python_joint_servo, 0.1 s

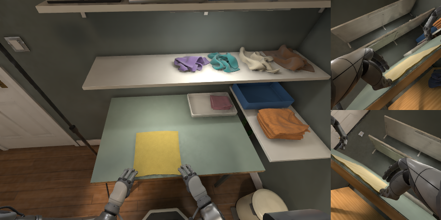R joints -34 1 -21 88 -25 32 13, 355 -106 839, 71 29 -64, 59 24 77, 30, tips 15 28 134, 24 74 135, 7 74 135, -11 75 132. L joints 13 43 -96 83 -94 -73 143, 353 146 840, 71 -29 -64, -60 24 -77, 30, tips 15 -27 134, 25 -74 136, 6 -74 136, -11 -74 131. Torso joints 928. Base. Camera 129 -3 1623, 65 -4 -76, -6 -100 0
right.servo_j([-0.597, 0.011, -0.372, 1.532, -0.434, 0.553, 0.222])
right.gripper.move(0.030)
right.move_thumb(0.015, 0.028, 0.134)
right.move_index(0.024, 0.074, 0.135)
right.move_middle(0.007, 0.074, 0.135)
right.move_ring(-0.011, 0.075, 0.132)
left.servo_j([0.223, 0.757, -1.669, 1.445, -1.646, -1.269, 2.496])
left.gripper.move(0.030)
left.move_thumb(0.015, -0.027, 0.134)
left.move_index(0.025, -0.074, 0.136)
left.move_middle(0.006, -0.074, 0.136)
left.move_ring(-0.011, -0.074, 0.131)
torso.move(0.928)
base.move(0.000, 0.000, 0.000)

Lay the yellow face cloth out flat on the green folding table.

right.servo_j([-0.624, 0.022, -0.373, 1.547, -0.433, 0.569, 0.221])
right.move_thumb(0.014, 0.027, 0.134)
left.servo_j([0.206, 0.769, -1.675, 1.456, -1.661, -1.285, 2.495])
left.gripper.move(0.031)
